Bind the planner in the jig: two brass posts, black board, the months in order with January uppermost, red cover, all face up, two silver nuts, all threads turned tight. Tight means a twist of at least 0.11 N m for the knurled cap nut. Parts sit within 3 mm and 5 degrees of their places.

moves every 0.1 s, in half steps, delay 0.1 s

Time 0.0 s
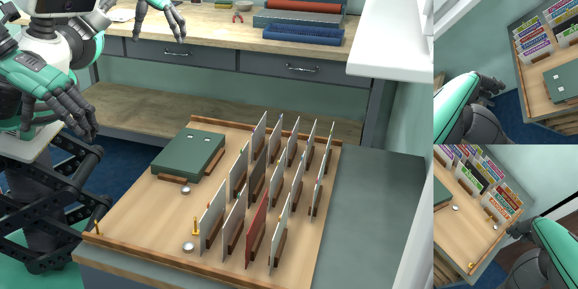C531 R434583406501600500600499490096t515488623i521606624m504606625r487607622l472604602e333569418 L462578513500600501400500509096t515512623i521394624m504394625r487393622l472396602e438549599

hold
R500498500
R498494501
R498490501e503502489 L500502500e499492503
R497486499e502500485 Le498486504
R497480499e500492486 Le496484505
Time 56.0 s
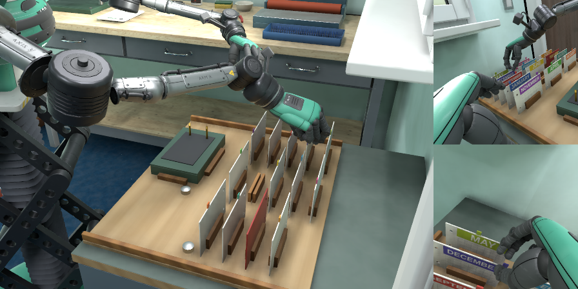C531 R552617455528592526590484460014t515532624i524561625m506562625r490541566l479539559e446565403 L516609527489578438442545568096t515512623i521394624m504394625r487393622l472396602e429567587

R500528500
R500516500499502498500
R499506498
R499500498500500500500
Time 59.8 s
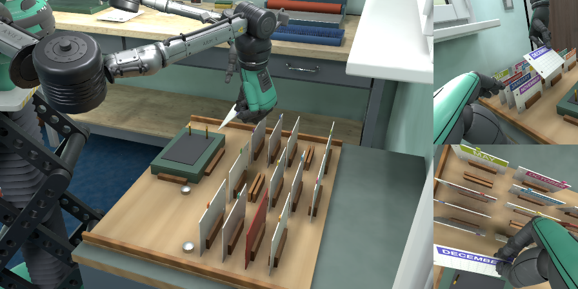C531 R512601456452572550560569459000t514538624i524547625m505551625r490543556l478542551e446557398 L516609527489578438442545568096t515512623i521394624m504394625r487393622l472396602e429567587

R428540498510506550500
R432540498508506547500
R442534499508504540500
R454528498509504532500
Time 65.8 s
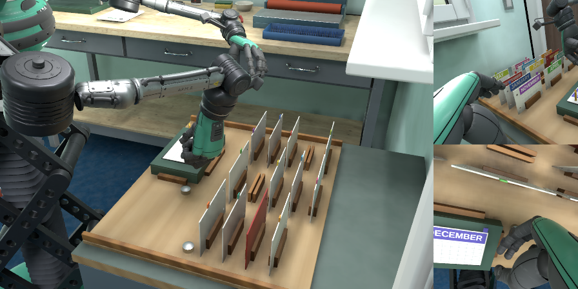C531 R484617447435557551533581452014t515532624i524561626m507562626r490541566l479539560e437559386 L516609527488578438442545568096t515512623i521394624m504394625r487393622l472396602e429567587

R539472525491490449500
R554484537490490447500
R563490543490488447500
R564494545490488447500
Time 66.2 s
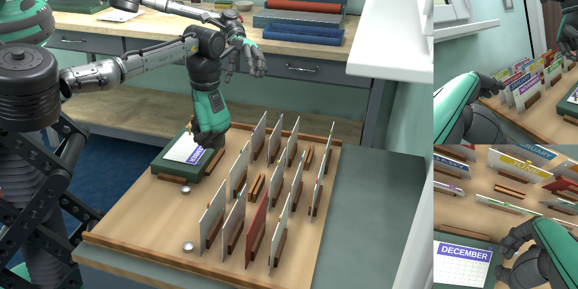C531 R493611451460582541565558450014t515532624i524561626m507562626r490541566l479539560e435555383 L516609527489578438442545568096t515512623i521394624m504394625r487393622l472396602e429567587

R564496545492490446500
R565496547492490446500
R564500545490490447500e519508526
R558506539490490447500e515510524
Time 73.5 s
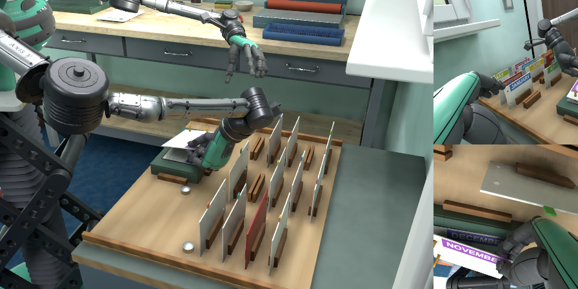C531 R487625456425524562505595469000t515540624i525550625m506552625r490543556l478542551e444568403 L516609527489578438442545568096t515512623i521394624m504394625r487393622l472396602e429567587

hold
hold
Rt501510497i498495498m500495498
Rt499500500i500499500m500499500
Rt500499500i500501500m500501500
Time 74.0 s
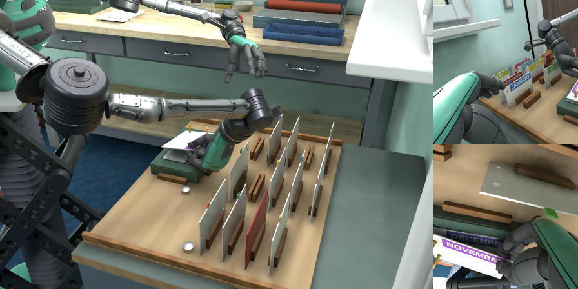C531 R487625456425524562505595469000t515539624i525551625m506552625r490543556l478542551e444568403 L516609527489578438442545568096t515512623i521394624m504394625r487393622l472396602e429567587

Rt500499500i500502500m500502500
Rt500499499i500503499m500502499
Rt500498500i500503500m500503500
Rt500494500i500508500m500507500r500499504l501498502
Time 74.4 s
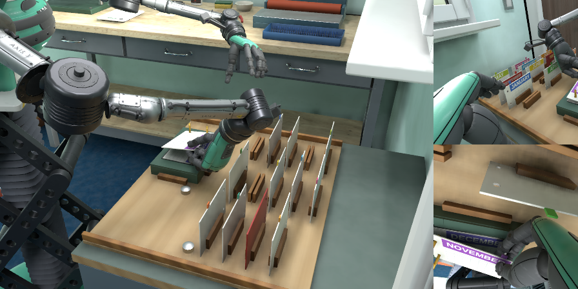C531 R487625456425524562505595469001t514537624i525553625m506554625r490543556l478542551e444568403 L516609527489578438442545568096t515512623i521394624m504394625r487393622l472396602e429567587

Rt501496500l501498503
Ri499505501m500508501r501497504l500498505
Rm501508501r500499505
R499502498i499501500m501508501r500499505
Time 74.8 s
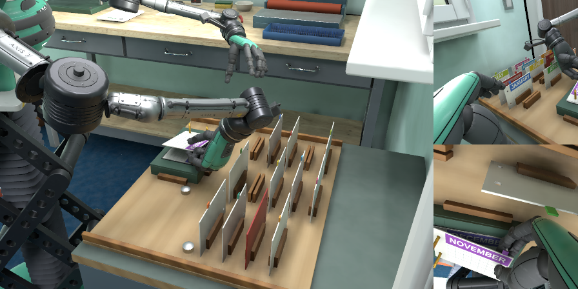C531 R487625457425525562506595469011t515532624i525560625m506557624r490541560l478539554e444568403 L516609527489578438442546568096t515512623i521394624m504394625r487393622l472396602e429567587

R498498497501500497500m501508502r500501503l501500502
R500496496m501508502r500500502
R500494496500500496500r500500502l501500502
R496492490498500494500
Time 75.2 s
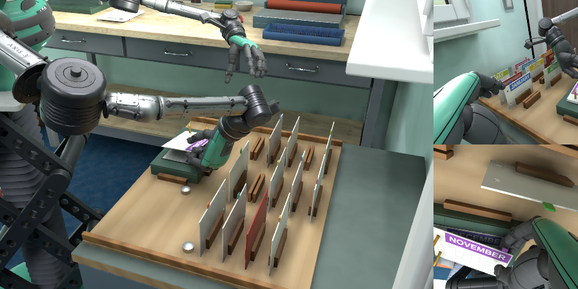C531 R486624456426526562507595469015t515532624i524561625m507564625r490541565l479539558e444568401 L516609527489578438442545568096t515512623i521394624m504394625r487393622l472396602e429567587

R491492478496500490500m500498500l500500502
R486496466495500489500m499496499l500500501
R484496460497500488500m499496499
R490486469497498483500
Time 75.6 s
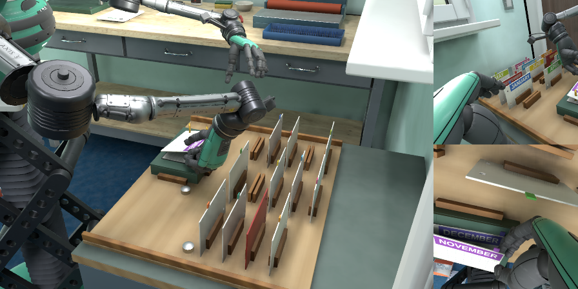C531 R485623452428532561513593466015t515532624i524562625m507564626r490540566l479539560e440566395 L516609527489578438442546568096t515512623i521394624m504394625r487393622l472396602e429567587

R497470483493496474500
R501456494491496463500
R504448495488494455500
R517450489486494452500
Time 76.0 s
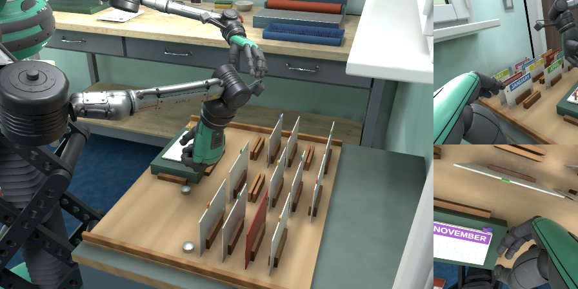C531 R484618447434549557532587462014t515532624i524562625m506562625r490540566l479539560e434562385 L516609527488578438442545568096t515512623i521394624m504394625r487393622l472396602e429567587

R540460477488494451500e481466470
R566474466489492453500
R587488457488494455500
R598494453489494457500
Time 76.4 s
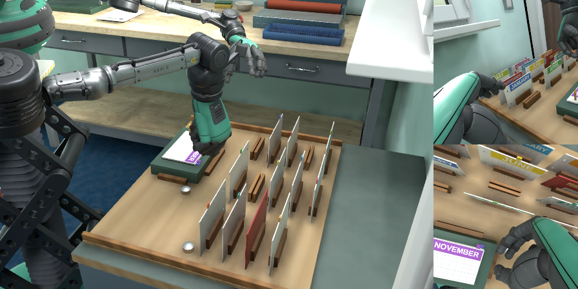C531 R493610442455575548562565457014t515532624i524562625m506562625r490540566l479539560e430556378 L516609527489578438442546568096t515512623i521394624m504394625r487393622l472396602e429567587

R601496450489494457500
R602498448489494457500
R600498449488496455500
R600500449488496455500e509498506
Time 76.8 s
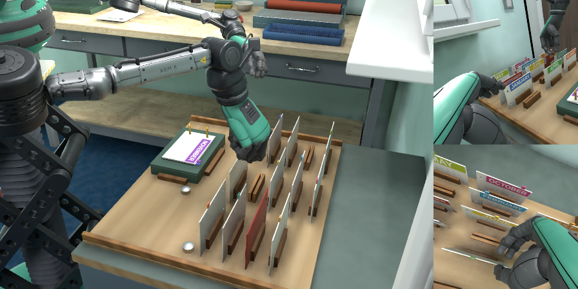C531 R515610431479589540581539456014t515532624i524562625m506562625r490540566l479539560e431555379 L516609527489578438442545568096t515512623i521394624m504394625r487393622l472396602e429567587

R601502450488494455500e511502510
R597504451488494455500
R585514456489496457500
R564522467491496463500
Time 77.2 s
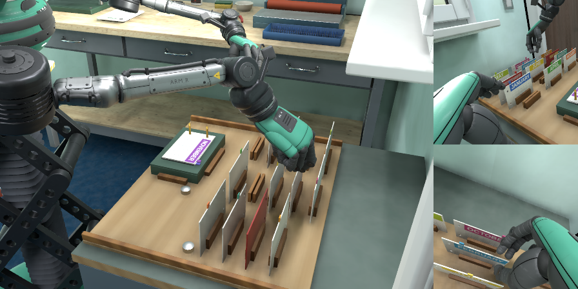C531 R538610419508595531590506458014t515532624i524562625m506562625r490540566l479539560e433556381 L516609527489578438442545568096t515512623i521394624m504394625r487393622l472396602e429567587

R536530482494498471500
R515526493495500482500
R503516498499500491500
R502506499
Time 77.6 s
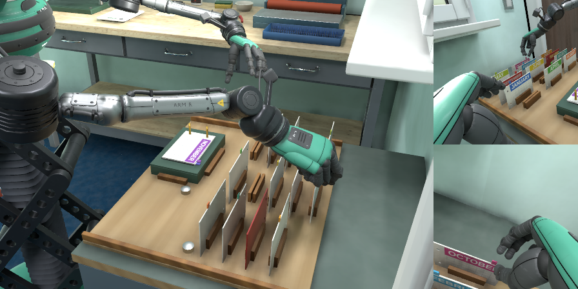C531 R548614414527593526590485460014t515532624i524562625m506562625r490540566l479539560e433560382 L516609527489578438442545568096t515512623i521394624m504394625r487393622l472396602e429567587

hold
hold
hold
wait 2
R498514501
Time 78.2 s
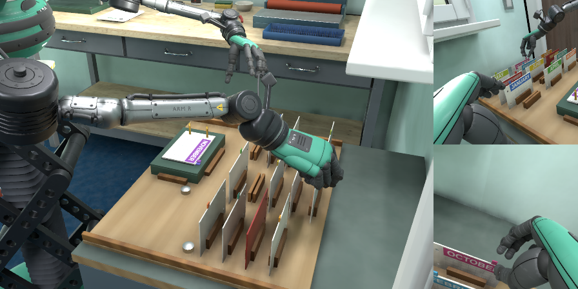C531 R548615414528592526590484460014t515532624i524562625m506562625r490540566l479539560e433561383 L516609527489578438442545568096t515512623i521394624m504394625r487393622l472396602e429567587

R498530501
R499534498499500498500
R501528497
R500516500
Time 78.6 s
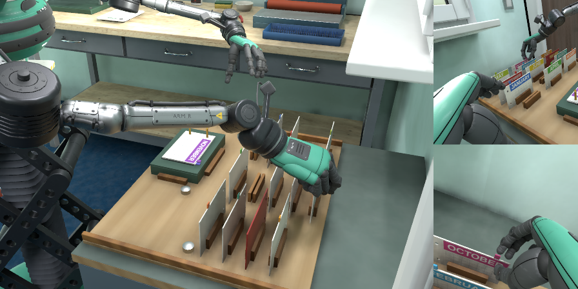C531 R548620414529592526590483460014t515532624i524562625m506562625r490540566l479539560e433563384 L516609527489578438442545568096t515512623i521394624m504394625r487393622l472396602e429567587

hold
hold
Rt500501500i500498500m500498500
Rt500503500i500496500m500496500
Rt500503500i500496500m500496500
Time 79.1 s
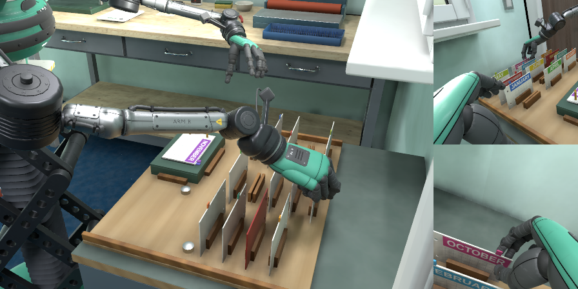C531 R548622414529592526590483460013t515533624i524560625m506561625r490540566l479539560e433564384 L516609527489578438442545568096t515512623i521394624m504394625r487393622l472396602e429567587

Rt500503500i500496500m500496500
Rt500503500i500496500m500496500
Rt500503500i500495500m500496500
Rt499503500i500495500m500496500
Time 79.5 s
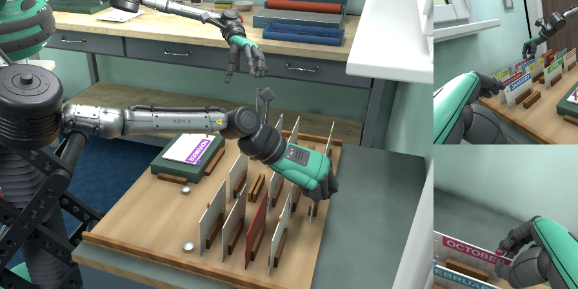C531 R548622414529592526590483460004t516537624i524555625m506556625r490540566l479539560e433564384 L516609527489578438442545568096t515512623i521394624m504394625r487393622l472396602e429567587

Rt499503500i500496500m500496500
Rt499500500i500499500m501500500
Rt501508497i499496498m500497498r500500499l500500499
Rt502517493i498493496m499494496r500500497l501500497
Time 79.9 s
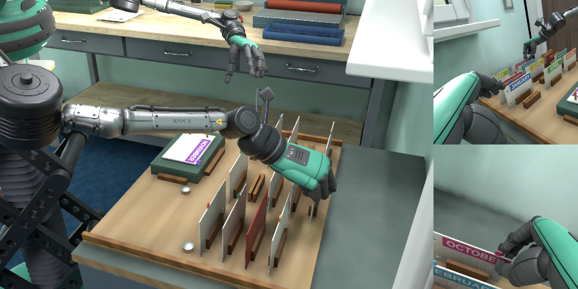C531 R548622414529592526590483460000t515537624i524552626m506553625r490540566l479539560e433564384 L516609527489578438442545568096t515512623i521394624m504394625r487393622l472396602e429567587

Rt503522491i497490495m499491495
Rt503520492r500500497l501501497
Rr500500497
R498496501i497489496m499491495r500500497l500500498
R500480500r500500497l500500498
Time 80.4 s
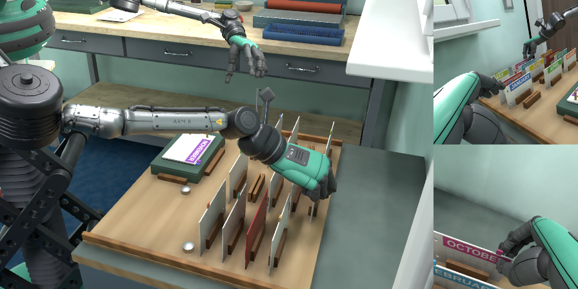C531 R548622414529592526590483460000t515540623i524552625m506552624r490540562l479540556e433564384 L516609527489578438442545568096t515512623i521394624m504394625r487393622l472396602e429567587

R500460500
R500442500502500503500r500501497l500501498
R499430498503500508500
R500408500506500513500e508456490
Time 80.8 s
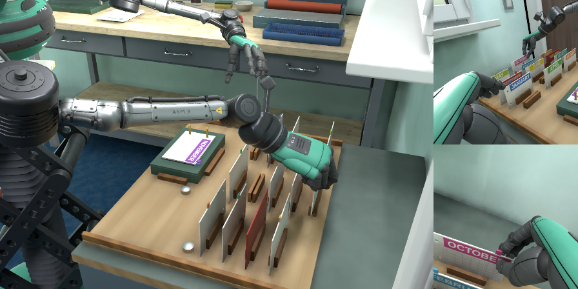C531 R548615414528592526590484460000t515540623i523552625m506552624r490540559l479540553e433561382 L516609527489578438442545568096t515512623i521394624m504394625r487393622l472396602e429567587

R493400504507502519500t502519492r500501498l500501498
R471428521510504531500
R445470540512506545500
R434498549511506552500r499501499
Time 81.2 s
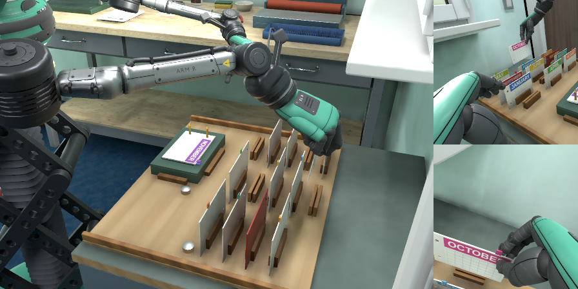C531 R545597416515594531591500458000t515540623i523552625m506552624r490542556l478541551e435553381 L516609527489578438442545568096t515512623i521394624m504394625r487393622l472396602e429567587

R429510549511506552500
R428514550511506552500
R428514550511508552500
R430518551511508552500
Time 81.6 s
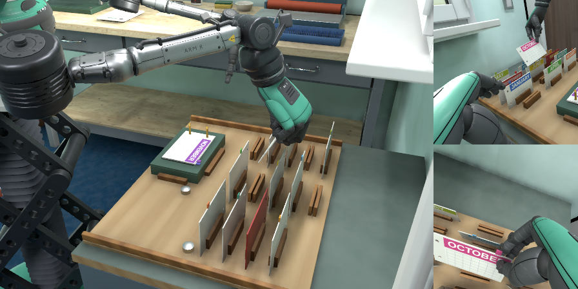C531 R529598427481590540582537455000t515540623i523552625m506552624r490542556l478542551e438552385 L516609527488578438442545568096t515512623i521394624m504394625r487393622l472396602e429567587

R430522551511506552500
R429526549511506555500e519508530
R429530549511506555500
R429534549511506552500
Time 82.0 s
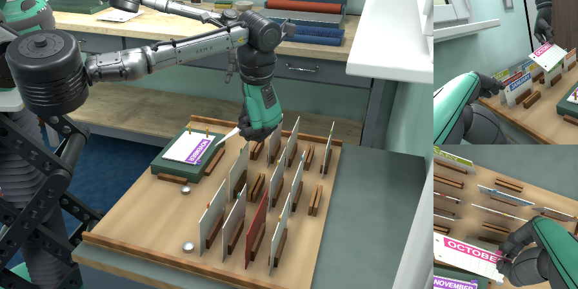C531 R512601439452573549559568457000t515540623i523552625m506552624r490542556l478542551e442553390 L516609527489578438442545568096t515512623i521394624m504394625r487393622l472396602e429567587

R428538548510506550500
R435536543509506549500
R442536539509506544500
R450530534508504535500i498489495m500492496r500501500
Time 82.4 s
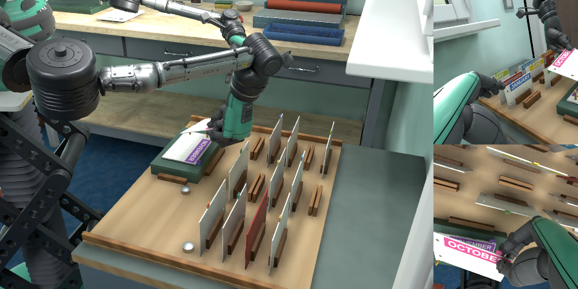C531 R497607449432546557528588462000t515540623i523552625m506552624r490542556l478542551e444559396 L516609527489578438442545568096t515512623i521394624m504394625r487393622l472396602e429567587

R460524527505504527500
R473516517505502518500
R483510511503502512500
R492504505502500506500
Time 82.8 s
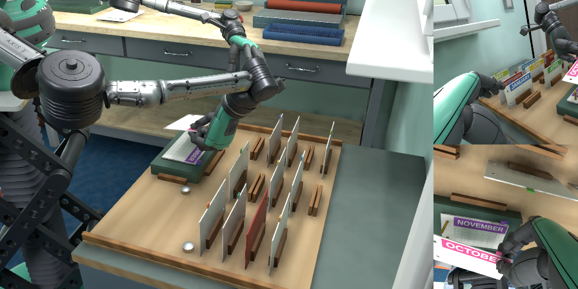C531 R488612455426528561507594466000t515540623i524551625m506552624r490543556l478542551e444564400 L516609527489578438442545568096t515512623i521394624m504394625r487393622l472396602e429567587

hold
hold
hold
R497508499
R496516500501500497500
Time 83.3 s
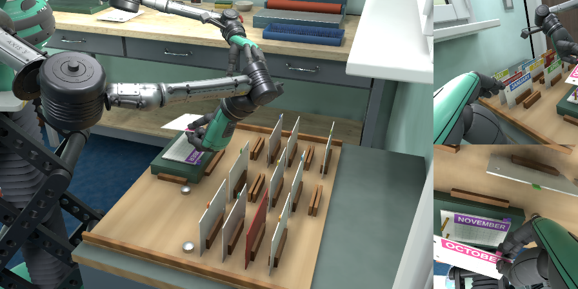C531 R487613456425525561504594466000t515540623i524551625m506552624r490543556l478542551e444565400 L516609527489578438442545568096t515512623i521394624m504394625r487393622l472396602e429567587

R497518499500498496500
R497516499500498496500
R498514501
R500510500
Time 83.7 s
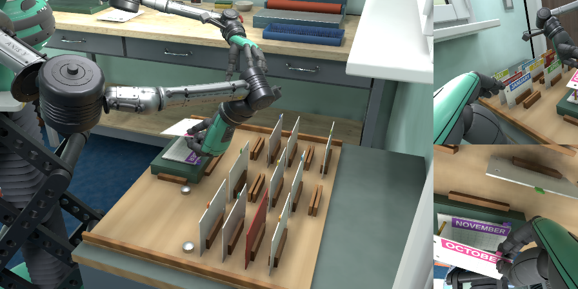C531 R486616456425527560507594466000t515540623i524551625m506552624r490543556l478542551e444566400 L516609527489578438442545568096t515512623i521394624m504394625r487393622l472396602e429567587

R500510500
R500512500
R500516500
R498520501
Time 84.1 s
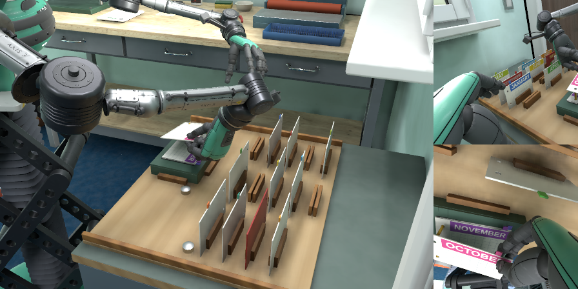C531 R486619456425527560507594466000t515540623i524551625m506552624r490543556l478542551e444567401 L516609527489578438442545568096t515512623i521394624m504394625r487393622l472396602e429567587

R498524501
R500526500t503519492i496489495
R499516498
hold
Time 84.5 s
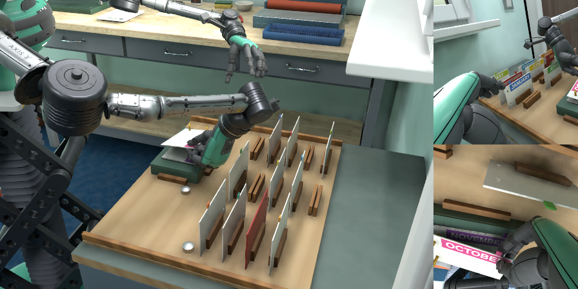C531 R486624456425527560507594466000t515540623i524551625m506552624r490543556l478542551e444569403 L516609527489578438442545568096t515512623i521394624m504394625r487393622l472396602e429567587

hold
hold
Rt502510496i499494497m500496498
Rt499500500i500499500m500499500
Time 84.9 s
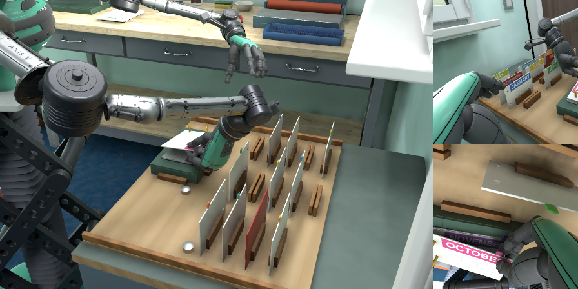C531 R486625456425527560507594466000t515540623i523551625m506552624r490543556l478542551e444569402 L516609527489578438442545568096t515512623i521394624m504394625r487393622l472396602e429567587

Rt500499500i500501500m500501500
Rt500499500i500502500m500502500
Rt500499500i500502500m500502500
Rt500498500i500503500m500503500
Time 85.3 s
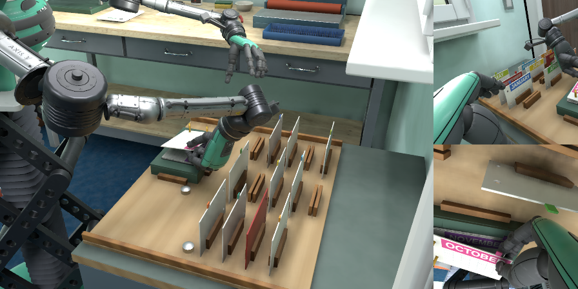C531 R486625456425527560507594466001t515538624i524553625m507554625r490543556l478542551e444569402 L516609527489578438442545568096t515512623i521394624m504394625r487393622l472396602e429567587

Rt500494500i500507500m500506500r500498503l500499503
Rt500496500r500497504
Rt500497500i500505500r500498506l501498506
Rm500504501l501499504
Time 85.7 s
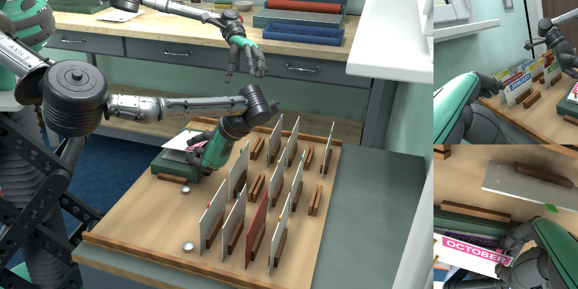C531 R486625456425527560507594466010t515533624i524559625m507558625r490541559l478541553e444569402 L516609527489578438442545568096t515512623i521394624m504394625r487393622l472396602e429567587

R500500500l500500502
R499496498501500497500m500504501r500500502l500500502e499492491
R499492498500500496500r500500502
R499490498500500496500m499503500r500500502
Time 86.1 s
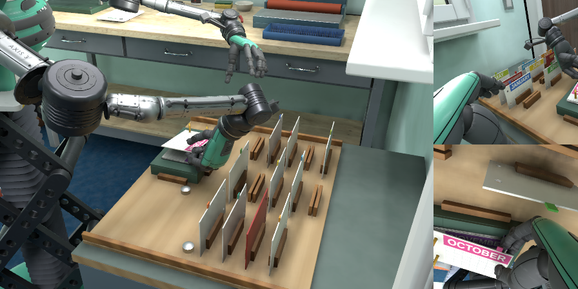C531 R486624456425528560508594466013t515533624i524561625m507561625r490540563l478540557e443568402 L516609527489578438442545568096t515512623i521394624m504394625r487393622l472396602e429567587

R495492492498500494500m499500500r500500502l501500501
R490494476496500490500m500499500l501500501
R487496464495500489500
R485494462497500488500l500500501
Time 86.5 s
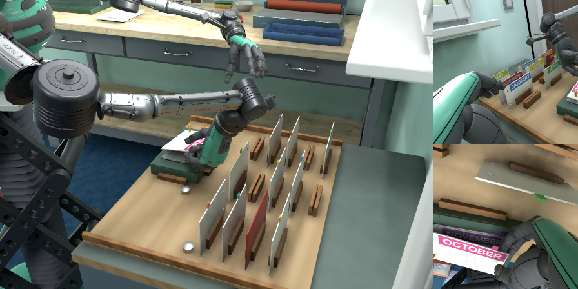C531 R485623454427533560513593464014t515533624i524562625m506563625r490540566l479539559e441567397 L516609527488578438442545568096t515512623i521394624m504394625r487393622l472396602e429567587

R490484469495498482500m500499500
R497468483492496469500
R503452493491494459500
R506446498487494454500
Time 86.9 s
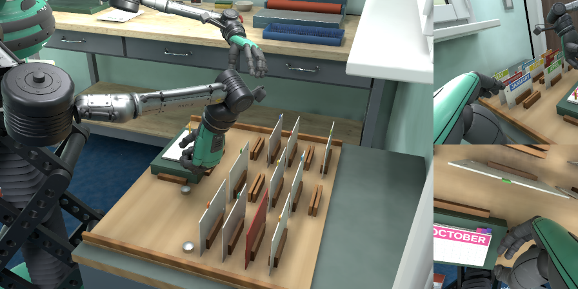C531 R483620447432547557528588461014t515533624i524561625m506562625r490540566l479539560e435564387 L516609527488578438442545568096t515512623i521394624m504394625r487393622l472396602e429567587

R523452502488492451500
R548464512490492450500
R574478520488492451500
R595488527487492449500e529492524
